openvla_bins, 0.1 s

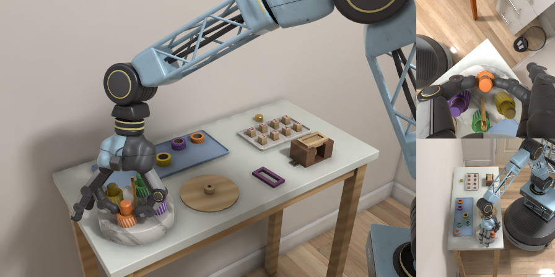R -175 158 920, -9 97 24, -99 -12 11, 33, tips 0 -30 158, 30 95 176, 0 26 161, -30 95 176. Camera 676, -1 -86 -52

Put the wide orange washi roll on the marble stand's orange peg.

128 126 127 128 128 128 59 128 128 128 128 128 128 128 128 128 128 128 128
